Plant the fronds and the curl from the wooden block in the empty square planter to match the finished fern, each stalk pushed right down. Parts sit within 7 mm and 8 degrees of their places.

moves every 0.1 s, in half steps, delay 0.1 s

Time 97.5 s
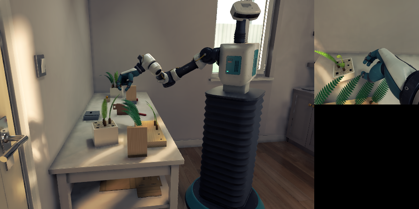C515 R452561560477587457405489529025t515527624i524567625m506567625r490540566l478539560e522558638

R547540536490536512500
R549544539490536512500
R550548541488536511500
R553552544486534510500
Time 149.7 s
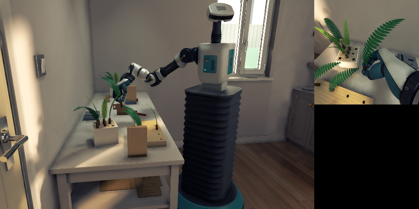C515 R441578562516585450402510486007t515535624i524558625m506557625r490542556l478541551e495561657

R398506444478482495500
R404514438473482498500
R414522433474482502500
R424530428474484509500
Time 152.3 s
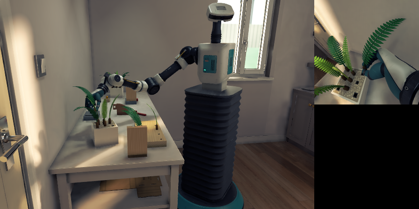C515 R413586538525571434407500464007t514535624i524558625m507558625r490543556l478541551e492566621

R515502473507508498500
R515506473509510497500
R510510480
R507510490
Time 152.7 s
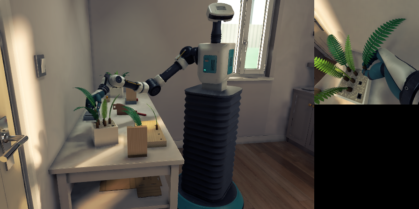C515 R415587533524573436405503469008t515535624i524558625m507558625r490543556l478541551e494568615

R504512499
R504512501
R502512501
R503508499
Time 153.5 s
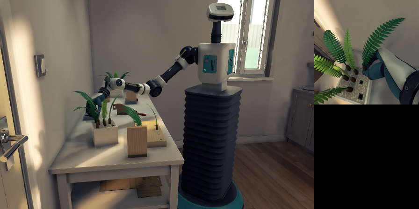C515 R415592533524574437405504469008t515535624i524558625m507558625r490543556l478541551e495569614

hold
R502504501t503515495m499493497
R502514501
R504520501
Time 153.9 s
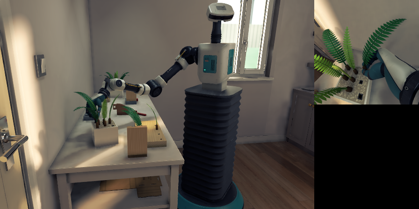C515 R415594533524574437405504469008t515535624i524558625m507558625r490543556l478541551e495569614

R504520501
R504516501
R502512501
hold
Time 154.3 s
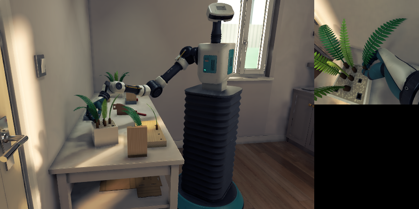C515 R415598533524573436405504469008t515535624i524558625m507558625r490543556l478541551e496570614

R502500501
hold
R504498501
hold
hold
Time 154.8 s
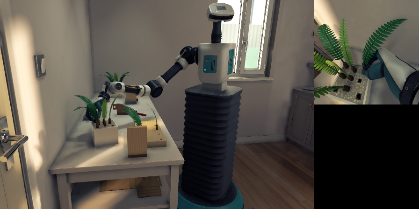C515 R415598533523573436405504469008t515535624i524558625m507558625r490543556l478541551e496570614

Rt501511497i498495499m499495498
Rt500504499i499498499m500498499
Rt500499500i500501500m500501500
Rt500497500i501503500m500503500
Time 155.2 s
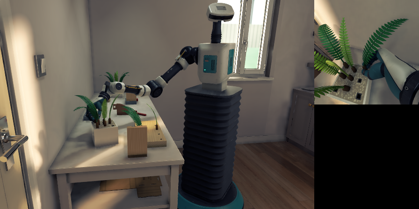C515 R415598533523573436405504469010t515534625i524559625m507558625r490543556l478541551e496570614

Rt500495500i500505500m500505500
Rt500492500i500508500m500509500r500498504l500500503
Rt500494500i500506500m500506500r500499504l500499503
Rt500497500i500503500r500498507l501498506
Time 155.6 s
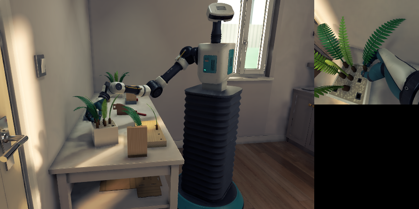C515 R415598533524574437405504469025t515527625i524566625m506566625r490541559l478541553e496570614

Rl500499503
Rr500500504
R502494501r500500502l500500502
R500486506r500500502
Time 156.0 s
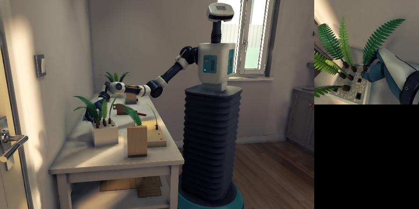C515 R415598533524574437405504469026t515526625i524567625m506567625r490541564l478540557e496570614

R498478514r500500502
R495468523l501500501
R492462531500498500500r500500501l501500501
R490456545503496499500
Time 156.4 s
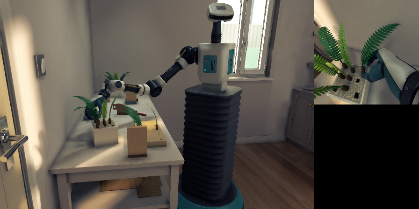C515 R414593536524574437405504469026t515526625i524567625m506567625r490541566l479539559e494569618

R491456560505492497500l500500501
R496462578510484495500
R502468593513476492500
R506466599513470492500
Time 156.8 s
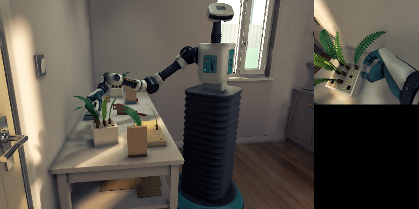C515 R412587551532576443408509461026t515526625i524567625m506567625r490540566l478539559e489563629

R511462598513466492500
R515456597511464493500
R516450595510466495500
R518448596508466496500
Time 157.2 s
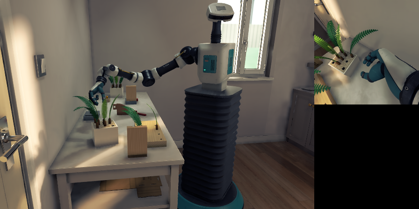C515 R415580570546578458420516442026t515526625i524567625m506567625r490540566l478539559e483552641

R519450592505468497500
R518456581505472497500
R515464564503480499500
R512476535503488499500
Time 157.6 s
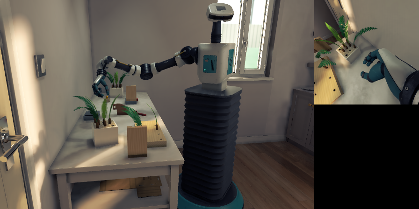C515 R418572586554579470432519429026t515526625i524567625m506567625r490540566l478539559e481543650

R508488515
hold
hold
hold
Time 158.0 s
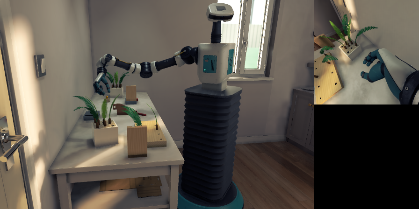C515 R418571588555579471434520428026t515526625i524567625m506567625r490540566l478539559e481541651

B502505498
B505514494
B509524489
B513534485
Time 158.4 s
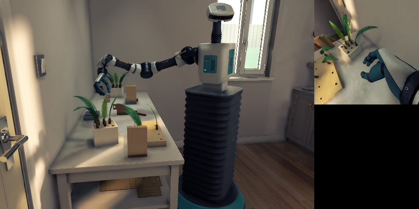C515 R420571587555578470432520429026t515526625i524567625m506567625r490540566l478539559e485541648

B517543482
B519551479
B522556476
B524560474
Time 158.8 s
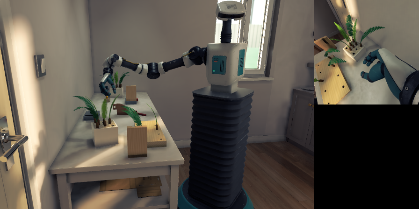C515 R432571578552579467428520433026t515526625i524567625m506567625r490540566l478539559e499541637

B525564472
B525564472
B526565472
R503496499 B525562473
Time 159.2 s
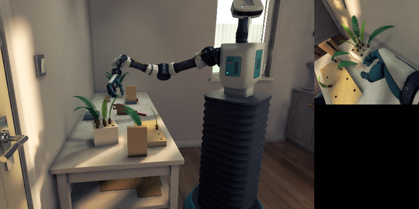C515 R446571567549579463423520439026t515526625i524567625m506567625r490540566l478539559e517541619

B523560474
B521554476
B518548479
B516540482
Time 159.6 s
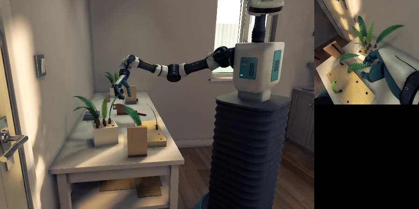C515 R457571556547579460419520445026t515526625i524567625m506567625r490540566l478539559e532542603

B512532486
B508521491
B504512495
hold
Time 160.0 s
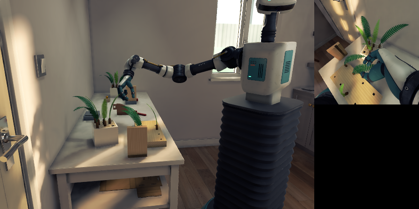C515 R461571551546579458417520448026t515526625i524567625m506567625r490540566l478539559e538541596

hold
hold
hold
hold
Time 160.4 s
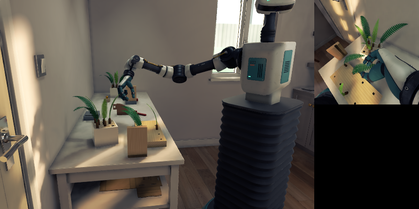C515 R461571552546578458417520448026t515526625i524567625m506567625r490540566l478539559e538541596

hold
hold
hold
R517504514499492496500
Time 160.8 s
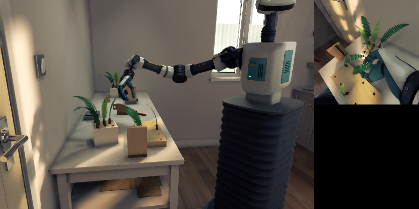C515 R461571552546579458417520448026t515526625i524567625m506567625r490540566l478539559e538541596

R533514529498484493500
R551532545495474490500
R559548552494468492500
R566562542492464493500
